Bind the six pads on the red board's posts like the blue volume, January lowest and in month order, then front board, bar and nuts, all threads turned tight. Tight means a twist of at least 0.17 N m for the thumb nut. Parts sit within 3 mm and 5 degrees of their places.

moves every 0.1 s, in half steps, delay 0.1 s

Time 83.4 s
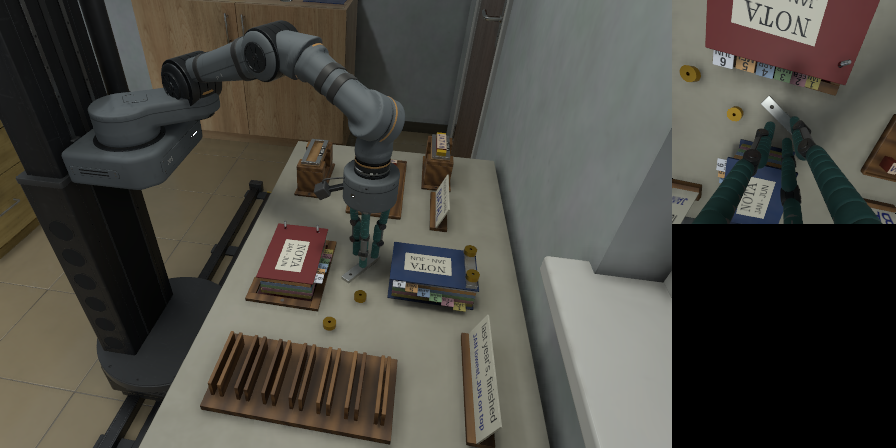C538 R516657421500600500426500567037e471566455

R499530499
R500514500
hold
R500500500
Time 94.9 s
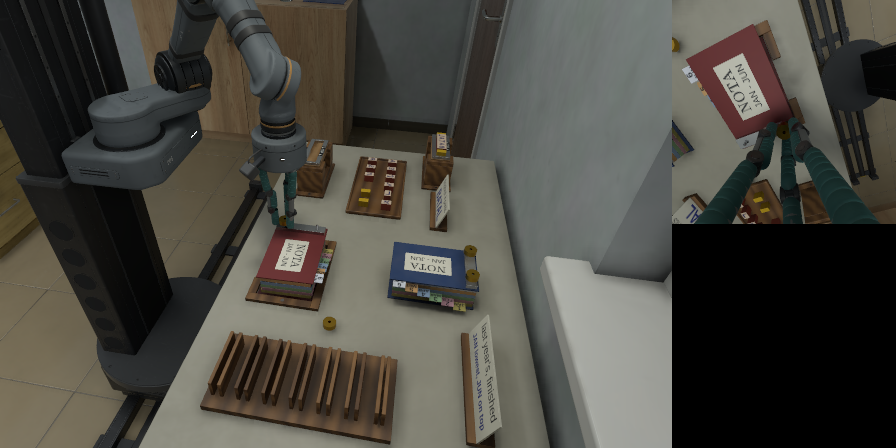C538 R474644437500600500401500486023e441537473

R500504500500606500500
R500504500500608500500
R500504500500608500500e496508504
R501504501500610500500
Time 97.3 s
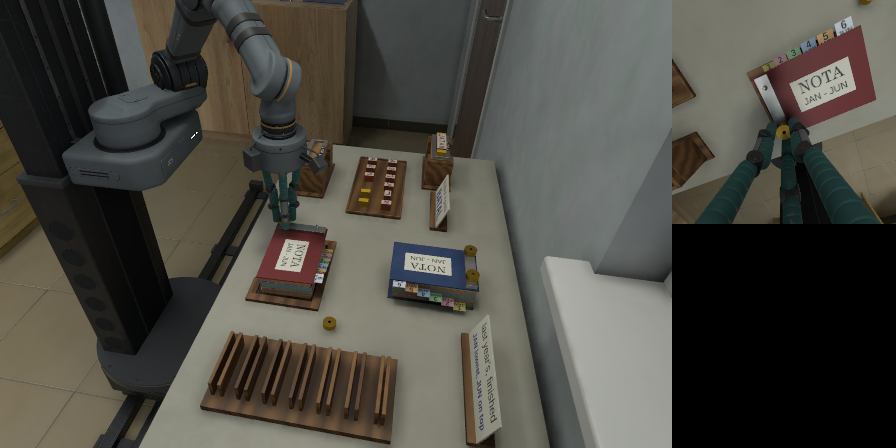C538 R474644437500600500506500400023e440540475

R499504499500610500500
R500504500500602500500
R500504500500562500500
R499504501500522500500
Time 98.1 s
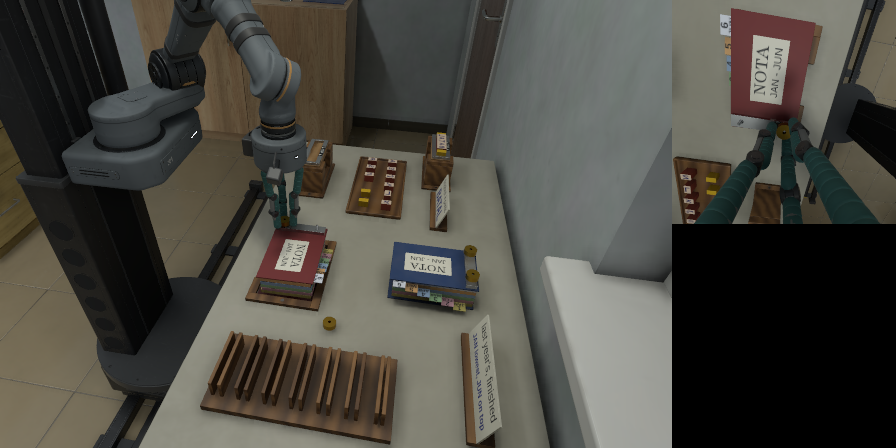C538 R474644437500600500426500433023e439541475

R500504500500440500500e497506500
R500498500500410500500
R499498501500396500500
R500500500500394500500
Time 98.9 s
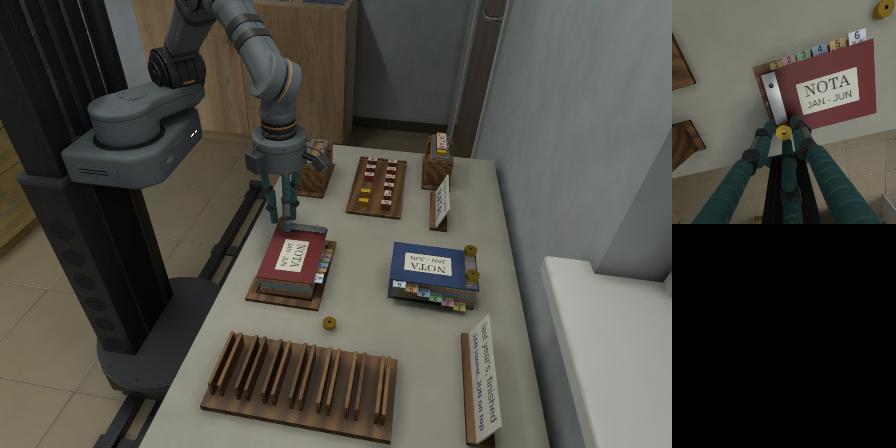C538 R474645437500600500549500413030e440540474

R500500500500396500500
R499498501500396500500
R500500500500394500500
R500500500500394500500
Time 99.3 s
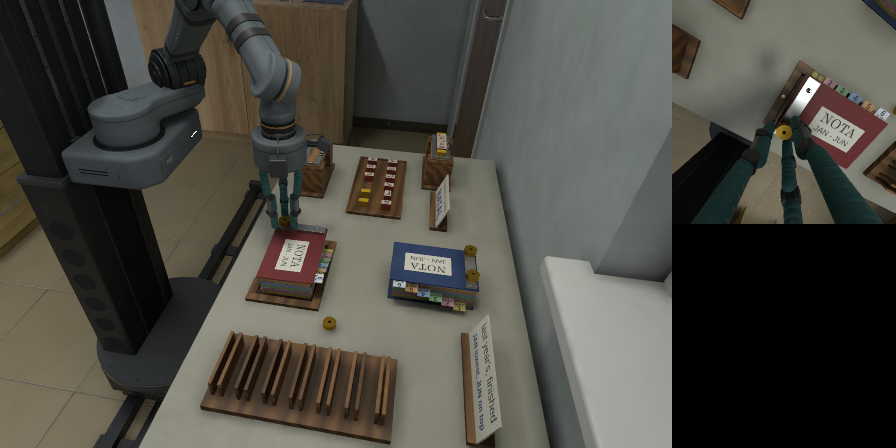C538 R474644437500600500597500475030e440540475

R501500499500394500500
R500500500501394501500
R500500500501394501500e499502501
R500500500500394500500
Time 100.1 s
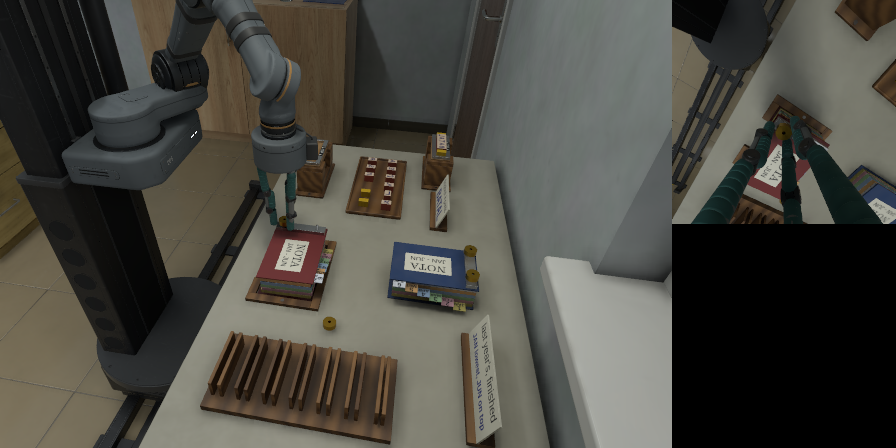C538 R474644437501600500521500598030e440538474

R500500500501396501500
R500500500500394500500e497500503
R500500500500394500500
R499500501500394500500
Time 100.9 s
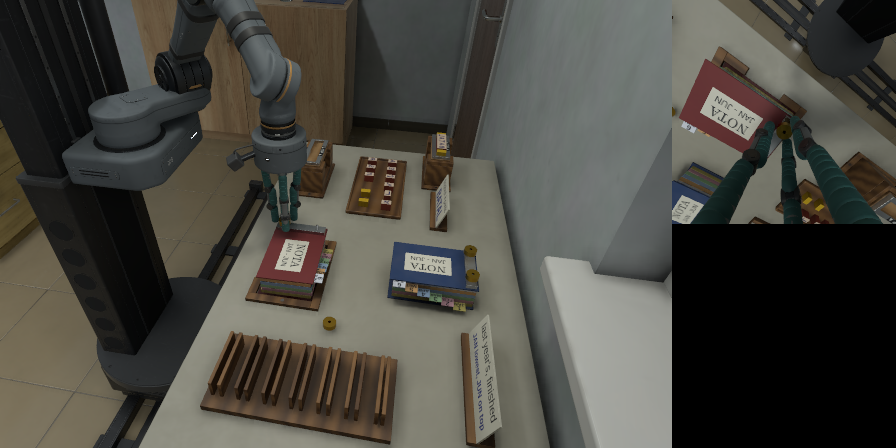C538 R474644437500600500401500516030e441537473

R500500500500440500500
R500500500500480500500
hold
hold
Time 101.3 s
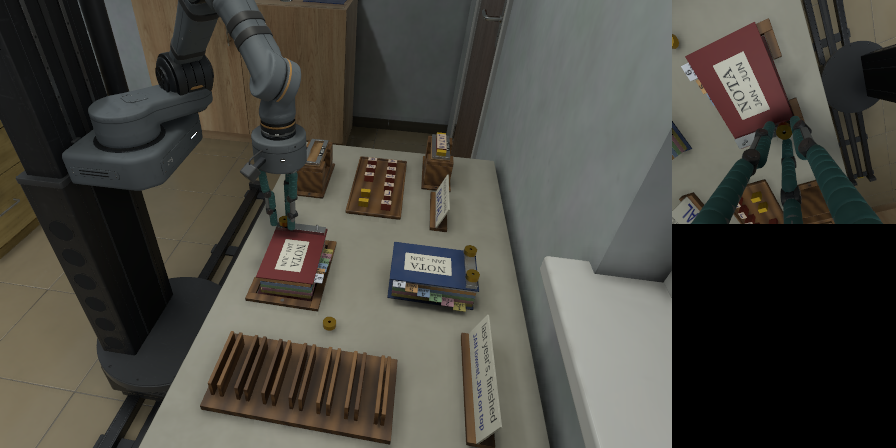C538 R474644437500600500402500479030e441537473

R500500500500512500485
R500500500500528500500
R500500500500560500500
R500500500500590500500
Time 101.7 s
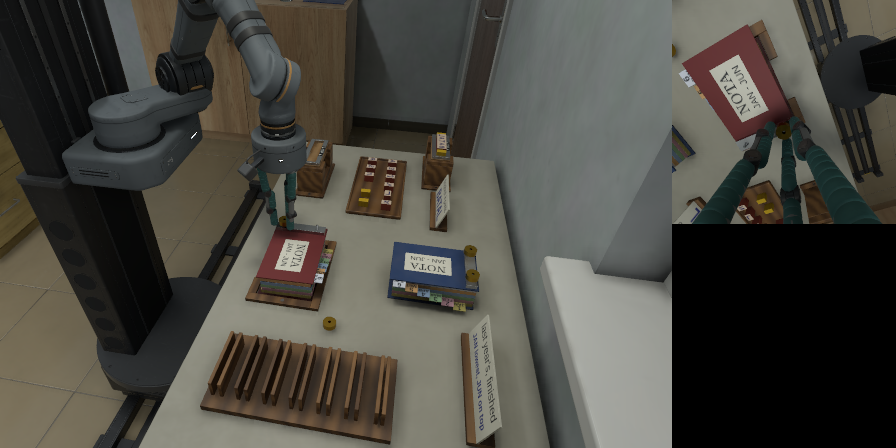C538 R474644437500600500400500495024e441537473

R500500500500604500500
R500500500500606500500
R500500500500606500500
R500500500500606500500
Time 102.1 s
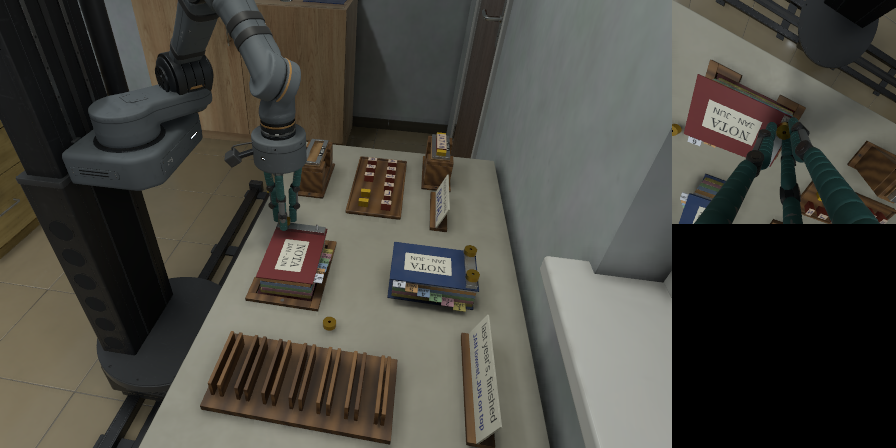C538 R474644437500600500419500559023e441537473

R500500500500606500500
R501500501500606500500e493514507
R501500501500606500500
R500500500500606500500
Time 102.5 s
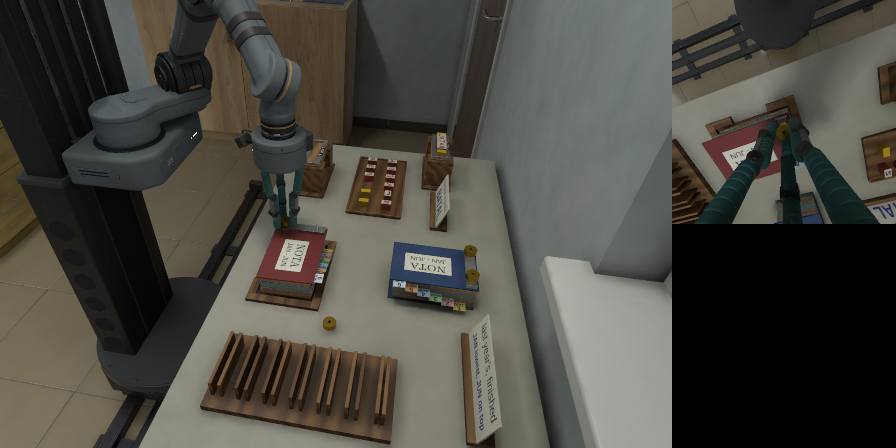C538 R474644437500600500487500599023e441538474

R500500500500606500500
R500500500500606500500
R500500500500606500500
R500500500500606500500
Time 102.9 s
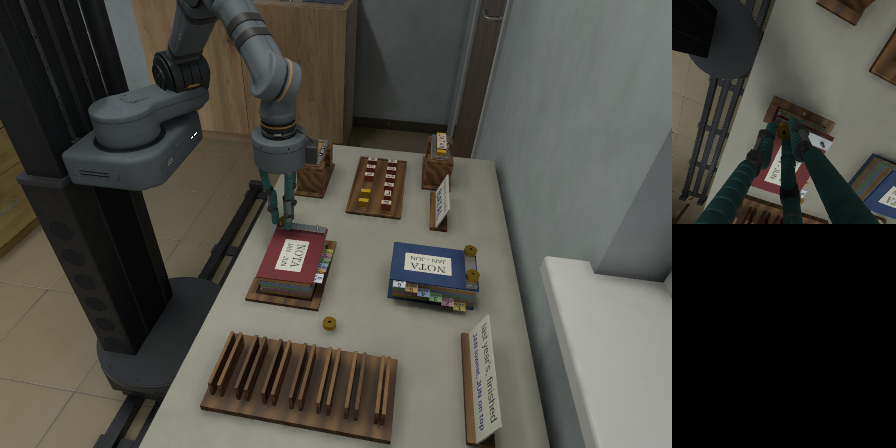C538 R474644437500600500563500578023e440539474

R500500500500606500500e494508503
R500500500499604499500
R500500500499604499500
R500500500500606500500
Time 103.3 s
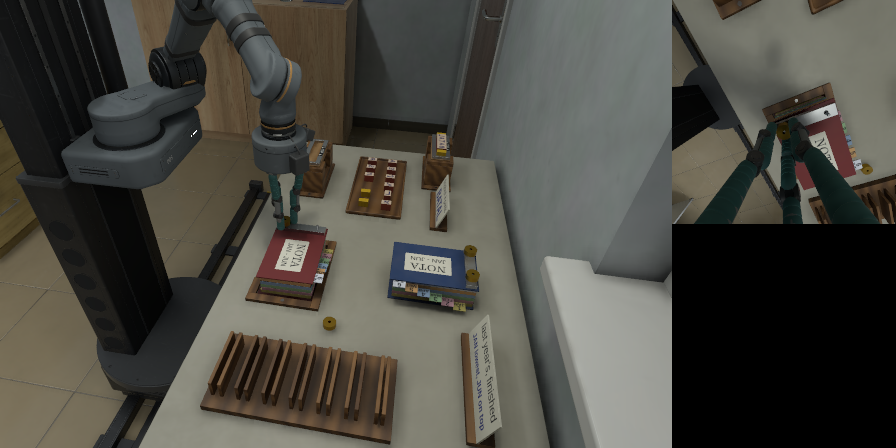C538 R474645437500600500600500499023e440540474

R499500499500606500500
R499500499500606500500
R499500499500606500500
R501500499500606500500e497508503
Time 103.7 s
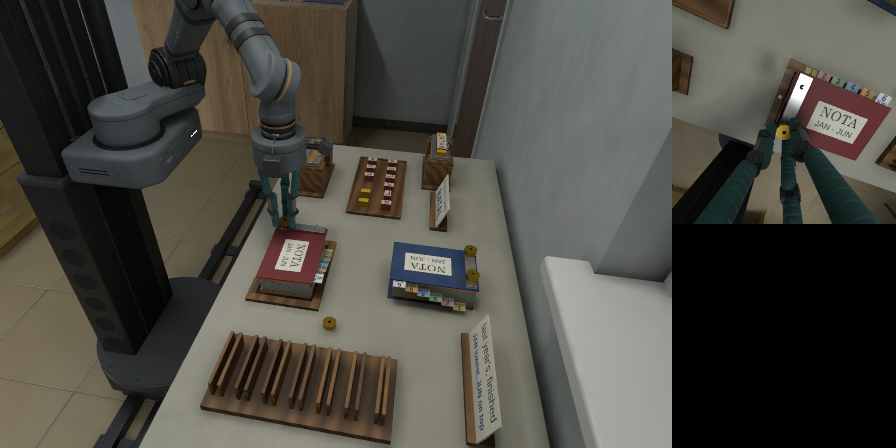C538 R474645437500600500568500427023e440540474

R501500499500606500500
R500500500500606500500
R499500499500606500500
R499500499500606500500
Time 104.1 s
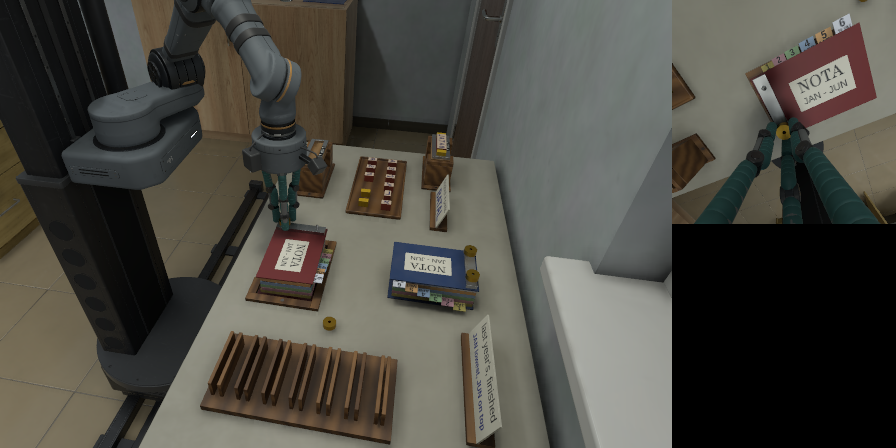C538 R474645437500600500504500400023e439541475

R500500500500606500500
R500500500500598500500
R500500500500562500500
hold
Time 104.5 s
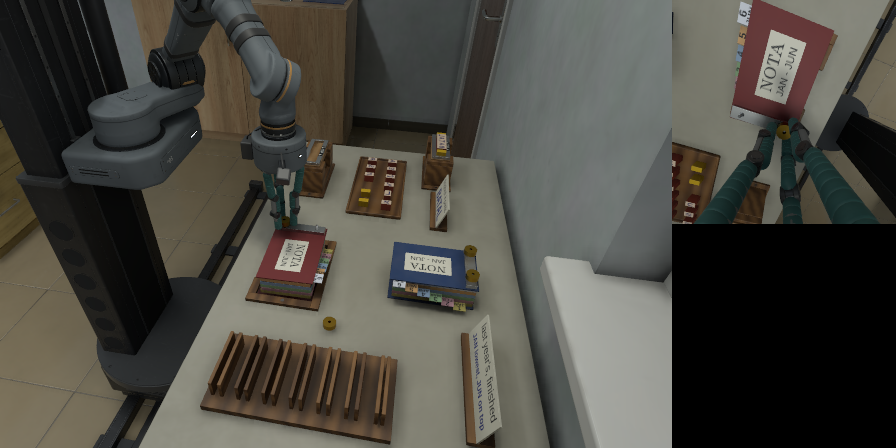C538 R474645437500600500432500426023e439541475

hold
hold
R500500500500488500510
R500500500500472500507e497504503
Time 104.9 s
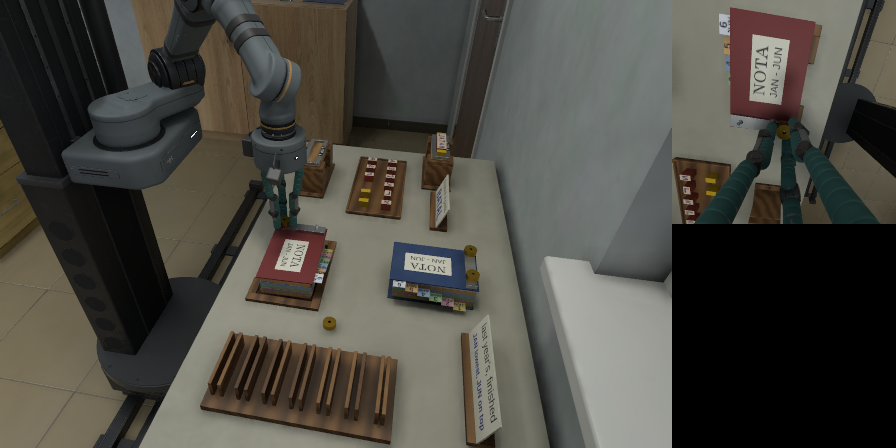C538 R474645437500600500426500432023e439541475

R500500500500440500500
R500498500500410500500
R500498500500396500500
R500500500500394500500
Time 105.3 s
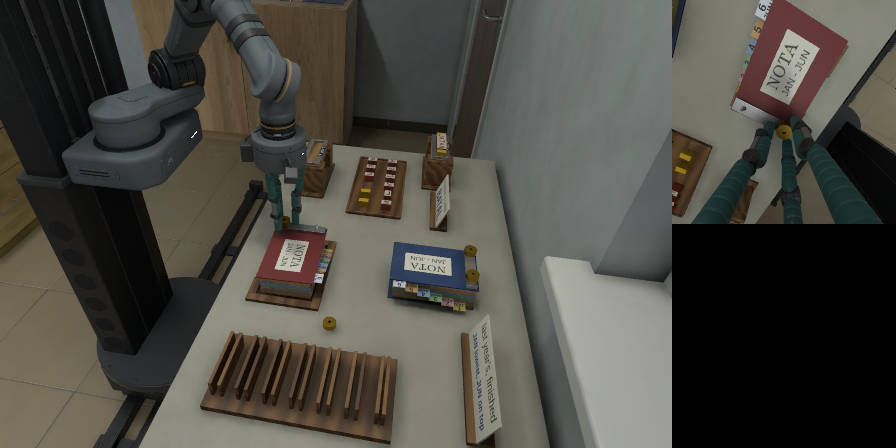C538 R474644437500600500461500408030e439541475

R500500500500394500500
R500500500500394500500e497506500
R500500500500394500500
R499500501500394500500
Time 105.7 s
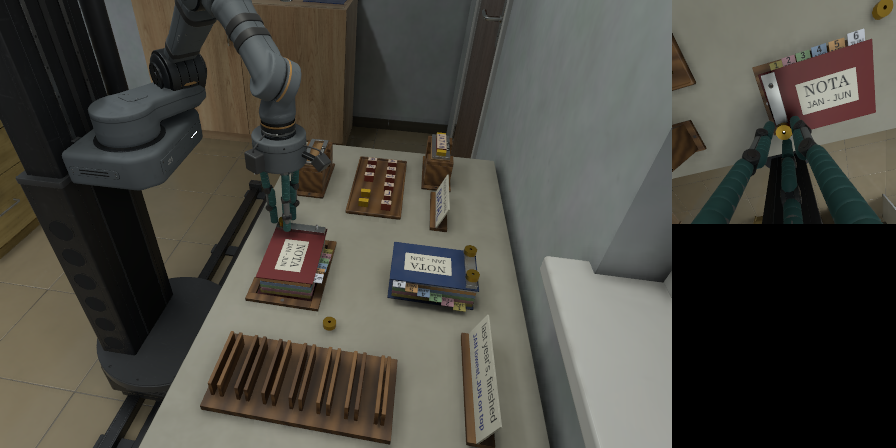C538 R474644437500600500549500413030e439541475

R500502500500394500500
R501500499500394500500
R500498500500394500500
R500500500500394500500
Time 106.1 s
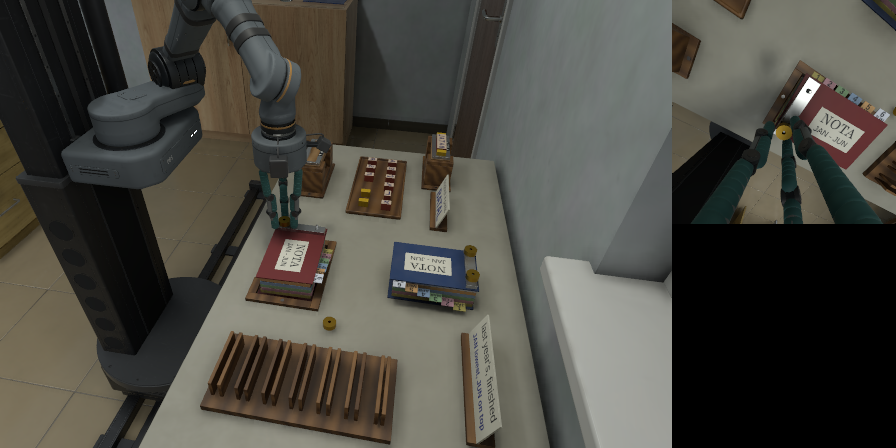C538 R474644437500600500597500475030e440540474

R500500500500396500500
R500500500500396500500
R500500500501394501500e501506499
R500500500501394501500
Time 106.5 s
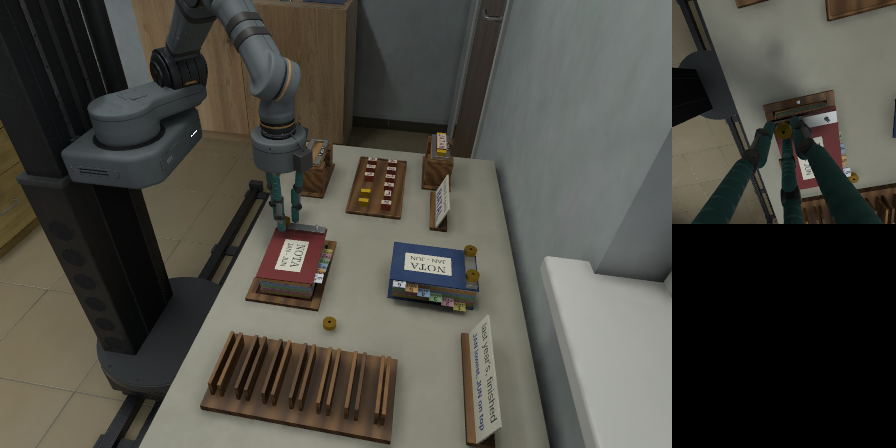C538 R474644437501600500590500543030e440539474

R500500500500394500500
R500500500500394500500
R500500500500394500500
R500500500500394500500
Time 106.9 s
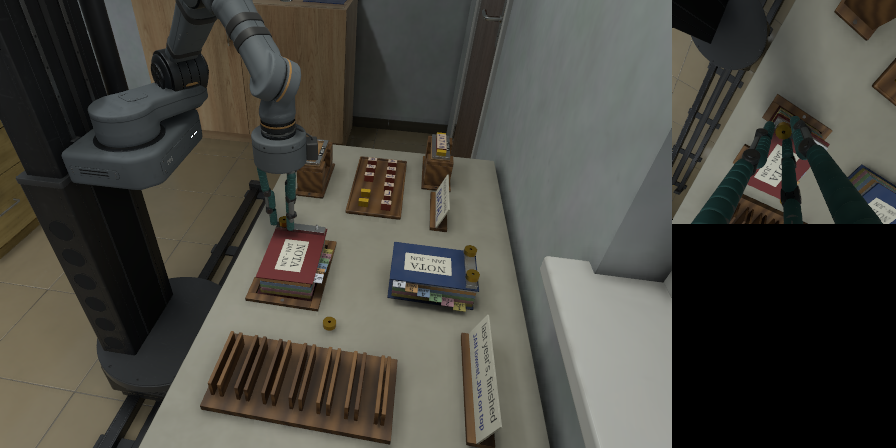C538 R474644437500600500521500598030e440539474

R500500500500394500500
R500500500500394500500
R500500500500396500500e500500500
R500500500500396500500
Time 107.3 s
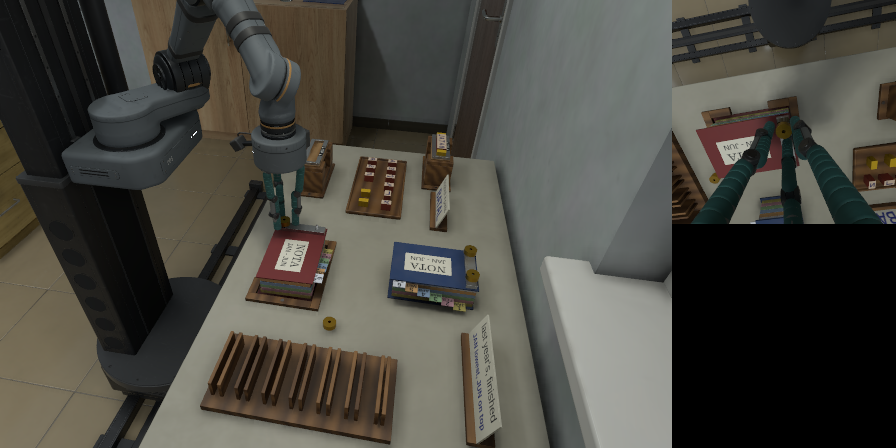C538 R474644437501600500444500583030e441538474

R500500500499394501500
R500500500499394501500
R500500500501394501500
R500500500501402501500
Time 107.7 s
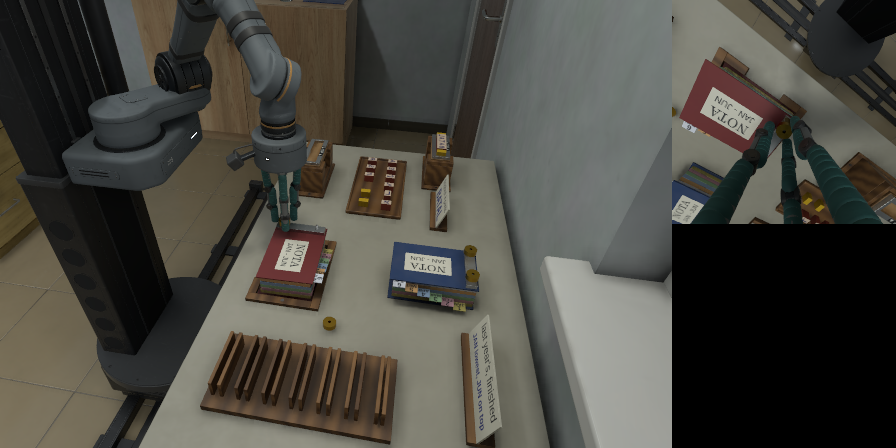C538 R474644437500600500401500517030e441537473

R500500500500440500500e497506500
R500500500500478500500
hold
hold
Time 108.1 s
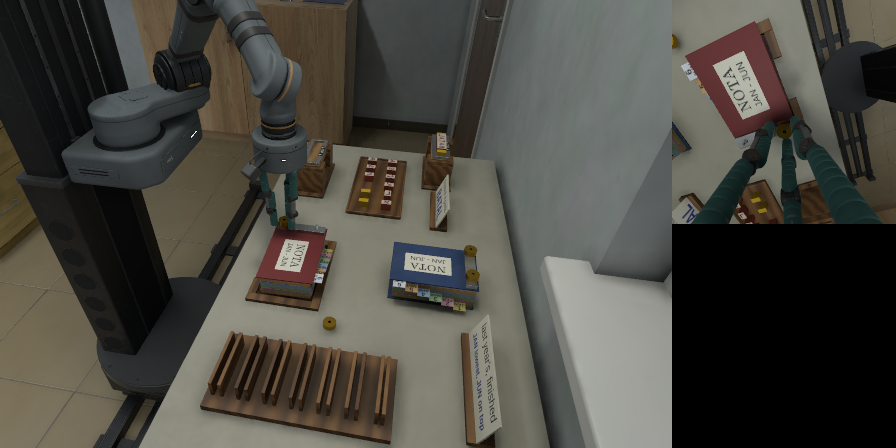C538 R474644437500600500402500479030e441538473

R500500500500512500485
R499500501499530499500
R500500500499562499500
R500500500500590500500
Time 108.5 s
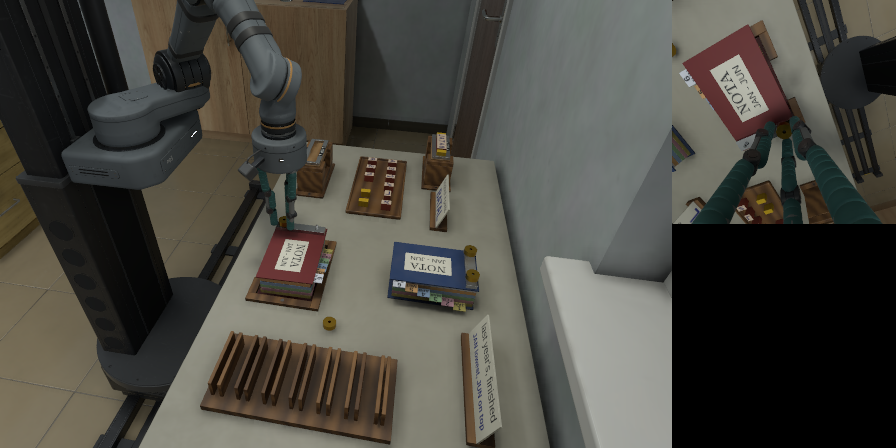C538 R474644437500600500401500490026e441538474

R500500500500602500500
R500500500500606500500
R500500500500606500500
R500498500500606500500
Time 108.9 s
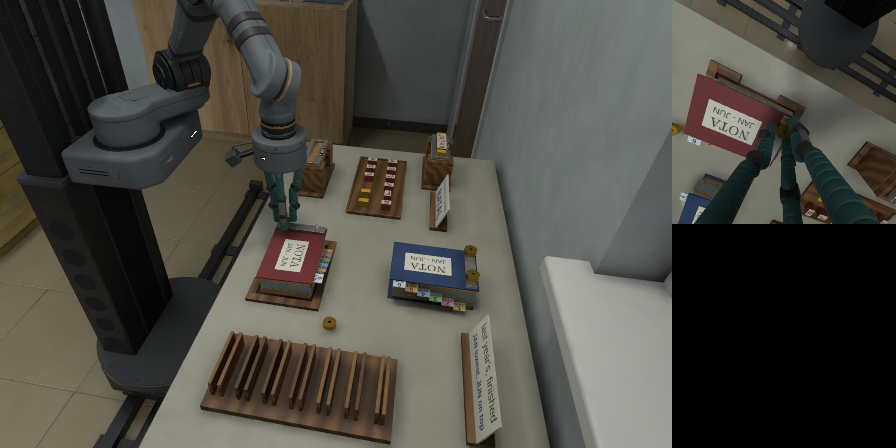C538 R474644437500600500426500567023e441538474

R500498500500606500500e496506504
R500500500500606500500
R500500500499606499500
R500498500499606499500
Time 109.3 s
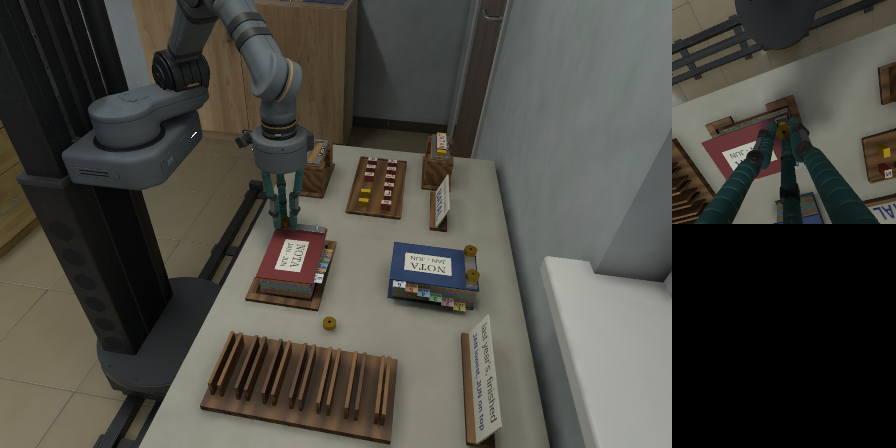C538 R474645437500600500497500600023e441539474

R500498500500606500500
R501500501501606499500
R501500501499606499500
R500498500499606499500e493504507
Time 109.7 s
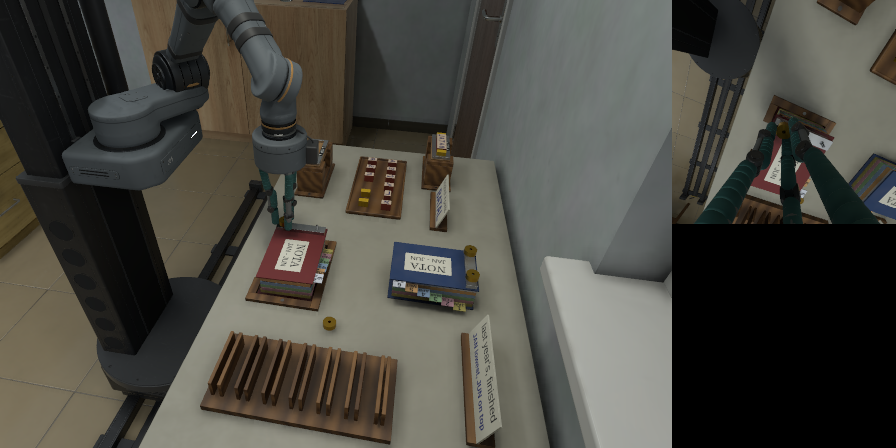C538 R474645437500600500570500571023e441539474

R500498500499606499500
R500500500499606499500
R500500500499606499500
R500498500499606499500
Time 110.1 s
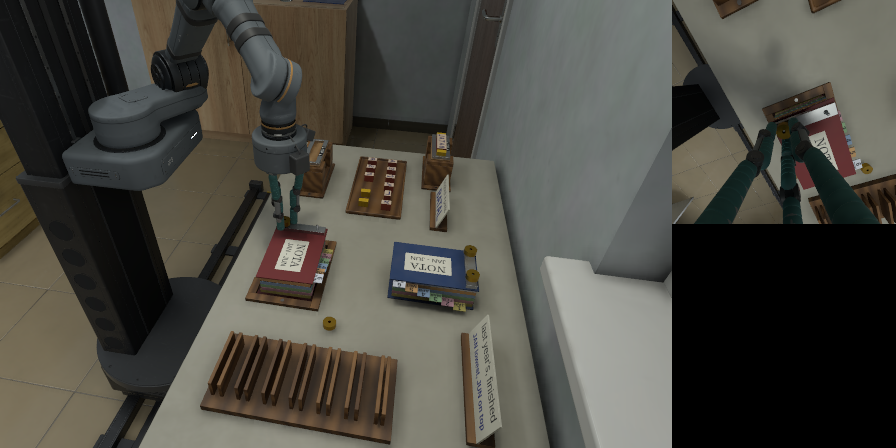C538 R474645437500600500600500498023e440540474

R500498500499606499500
R500500500499606499500e494508503
R500500500500604500500
R500500500500606500500
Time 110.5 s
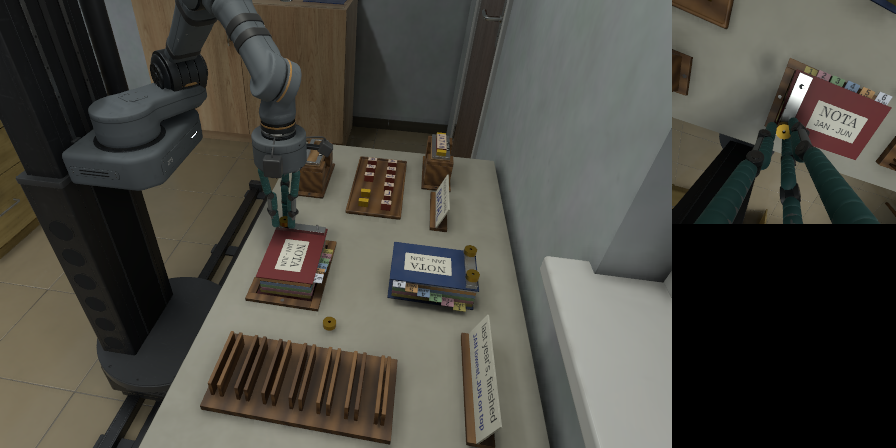C538 R474645437500600500568500427023e439541474

R501498499500606500500
R501500499500606500500
R500500500499606499500
R500498500500606500500
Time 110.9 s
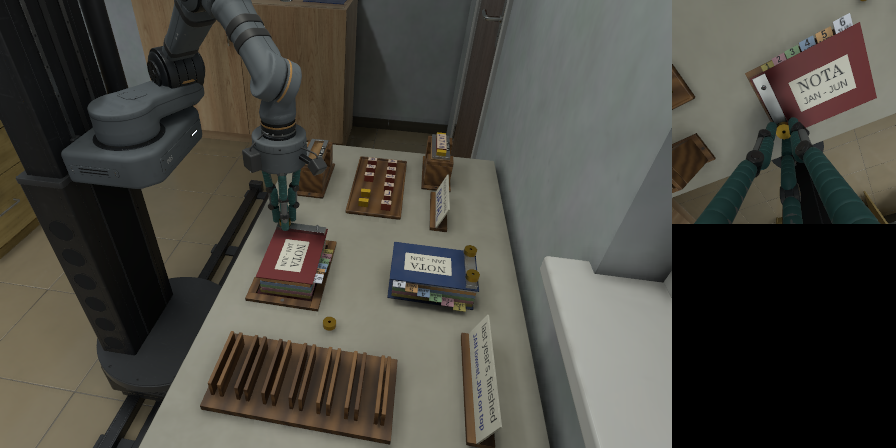C538 R474645437500600500504500400023e439541474

R499498499500606500500e497504503
R500500500500598500500
R500498500500560500500
R500498500500522500500
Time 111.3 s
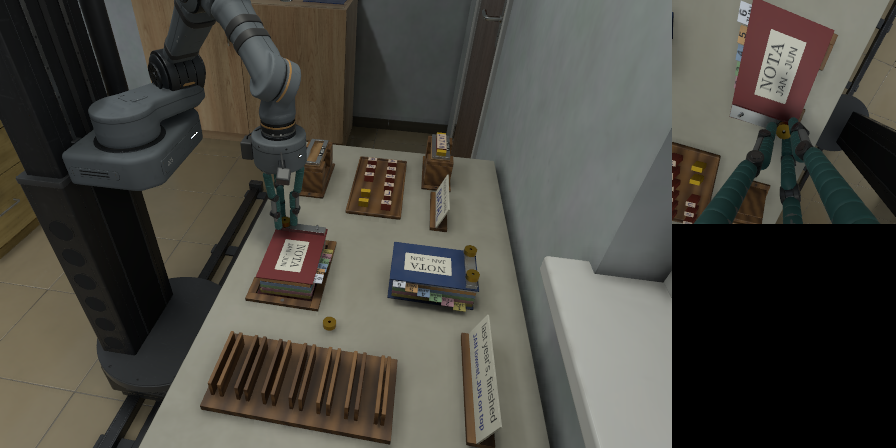C538 R474645437500600500428500430023e439541475

hold
hold
hold
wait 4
R500496500500488500510
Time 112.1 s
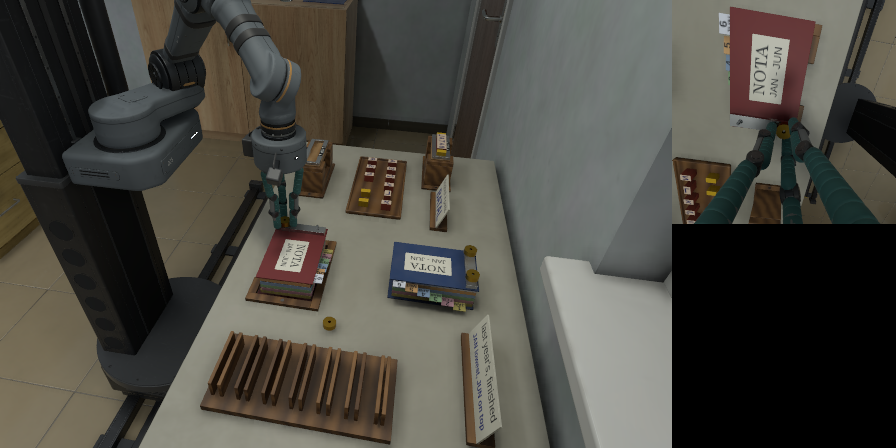C538 R474645437500600500425500433023e439541475

R500496500500470500507
R500498500500440500500
R499500501500410500500
R500500500500396500500e499500501
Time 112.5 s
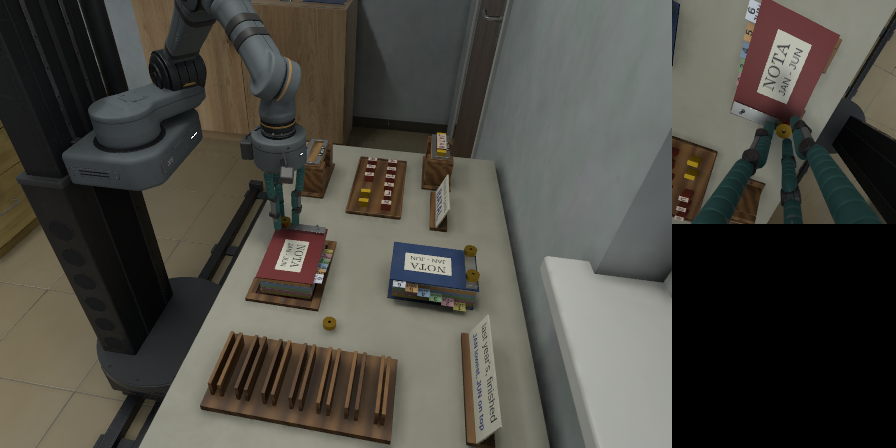C538 R474644437500600500452500412030e439541475

R500500500500394500500
R500502500500394500500
R500502500500394500500
R500500500500394500500
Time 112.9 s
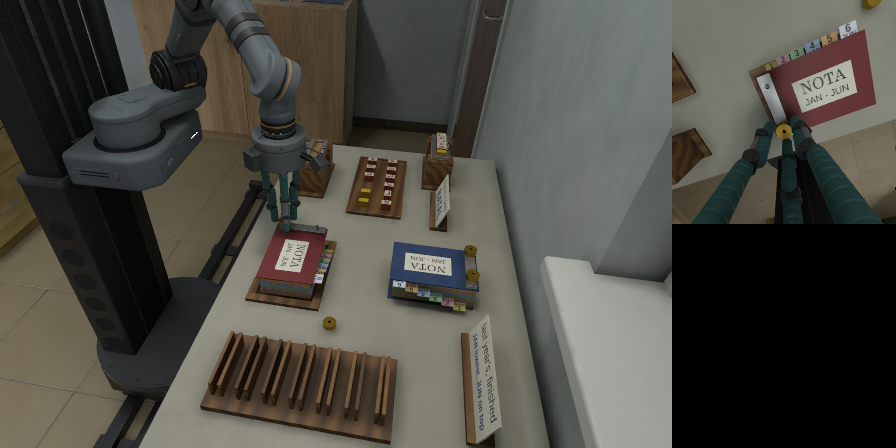C538 R474644437500600500540500408030e440540475

R500498500500394500500e497504500
R500500500500396500500
R499500501500396500500
R500502500500394500500
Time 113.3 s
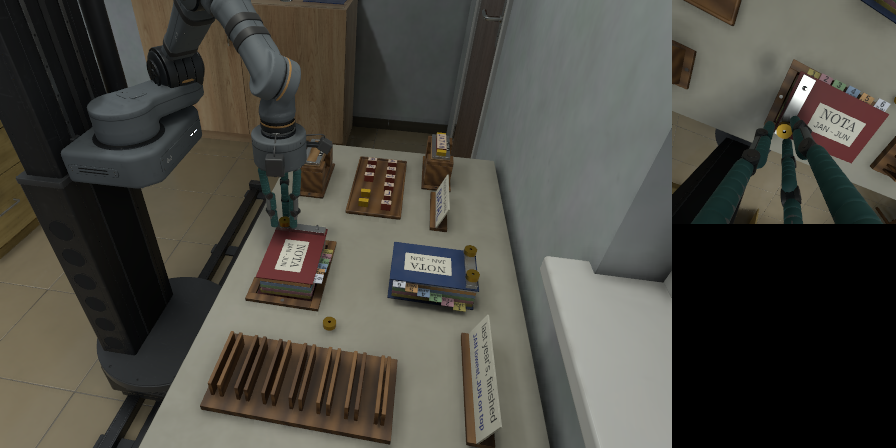C538 R474644437500600500594500465030e439540475

R500500500500394500500
R499498501500394500500
R500498500500394500500
R501500499500394500500
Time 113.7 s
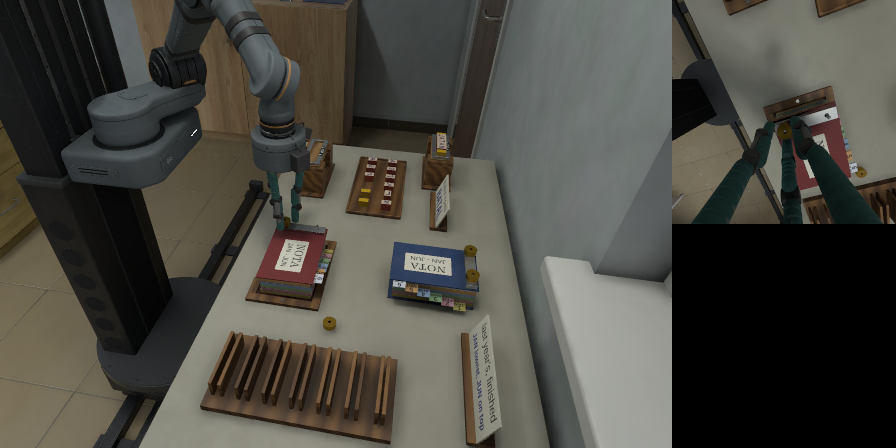C538 R474644437501600500594499534030e440539474

R500502500501394501500e501506499
R500500500500394500500
R500500500500396500500
R499500499499396501500
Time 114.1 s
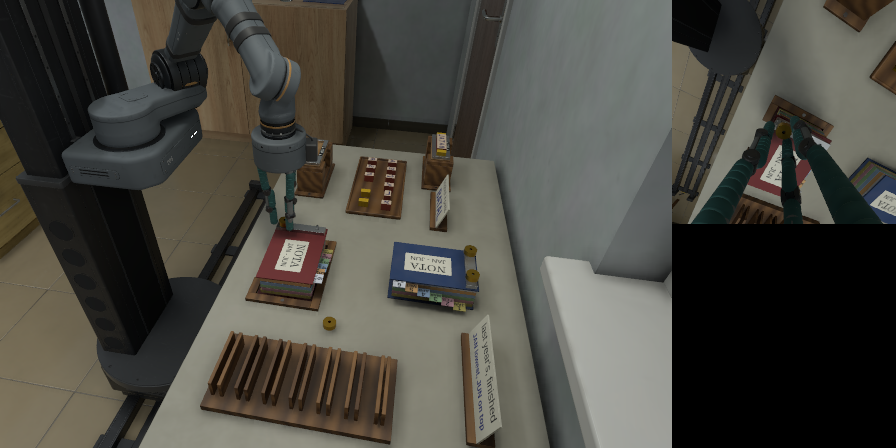C538 R474644437501600500531500595030e440539474

R499500499499394501500
R500498500500394500500
R500500500501394501500
R500500500501394501500
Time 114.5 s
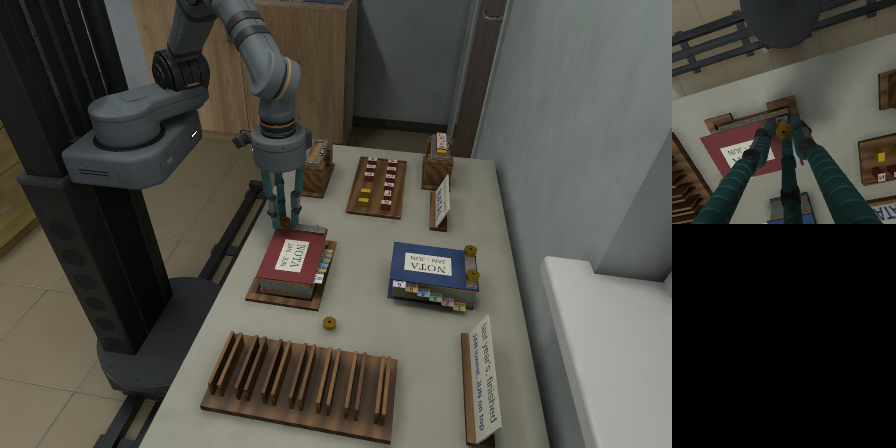C538 R474644437500600500452500588030e441538474

R500500500500394500500e499500501
R500500500500394500500
R500500500500394500500
R500500500500394500500
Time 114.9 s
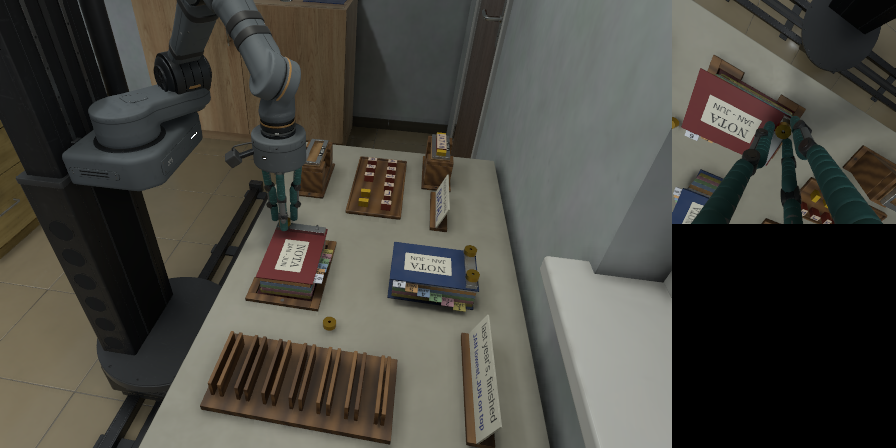C538 R474644437500600500404500526030e441537474

R500500500500402500500
R500500500500440500500
R500500500500480500500
hold
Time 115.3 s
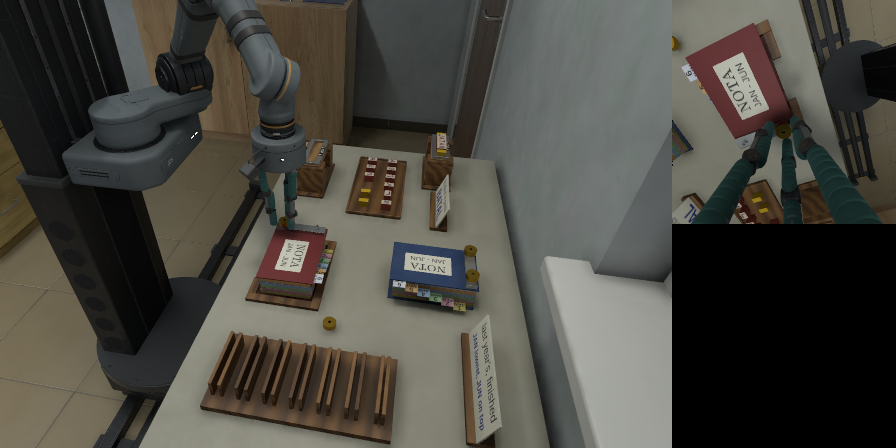C538 R474644437500600500402500479030e441537473

hold
hold
hold
R500502500
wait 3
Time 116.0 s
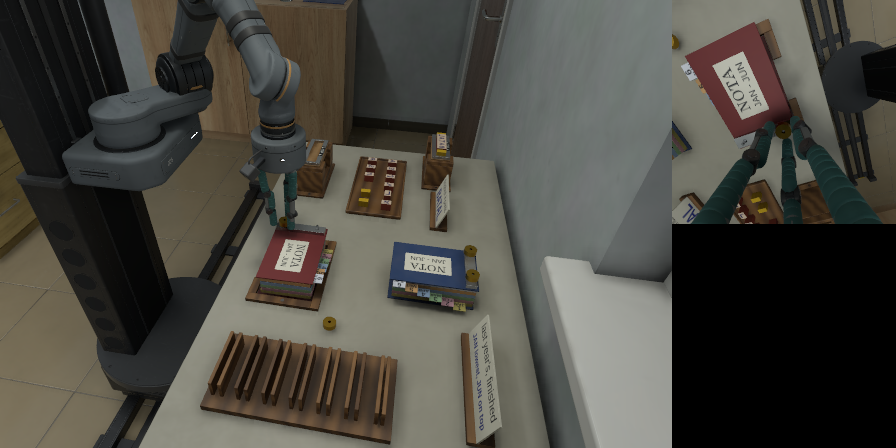C538 R474644437500600500402500480030e441537473

R500500500500510500485
R500500500500528500500
R500500500500560500500
R500500500500590500500
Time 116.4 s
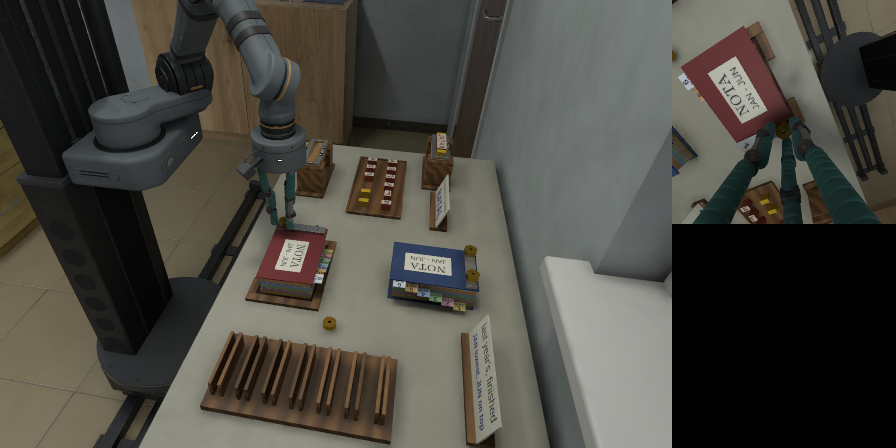C538 R474644437500600500400500496024e441537473

R500500500500604500500
R500500500500606500500
R500500500500606500500
R500500500500606500500
